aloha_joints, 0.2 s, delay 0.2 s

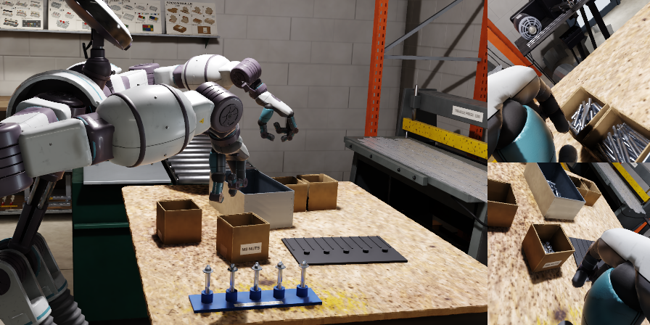R joints 100 91 -68 130 115 -66 -29, 463 -324 222, 0 0 -100, 40 92 0, 31, tips 24 23 135, 24 93 137, 9 54 93. L joints 129 84 -99 122 73 -68 41, 616 423 222, 0 0 -100, -100 0 0, 8, tips 24 -38 133, 26 -79 136, 9 -54 93. Torso joints 498. Base. Camera 481 -1726 615, 1 98 -21, 100 0 4
[2.253, 1.472, -1.730, 2.128, 1.274, -1.184, 0.717, 0.07, 0.024, -0.038, 0.133, 0.026, -0.079, 0.136, 0.009, -0.054, 0.093, 1.749, 1.589, -1.192, 2.275, 2.002, -1.145, -0.511, 0.26, 0.024, 0.023, 0.135, 0.024, 0.093, 0.137, 0.009, 0.054, 0.093, 0.498, 0.000, 0.000, 0.000]

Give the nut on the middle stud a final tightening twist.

done
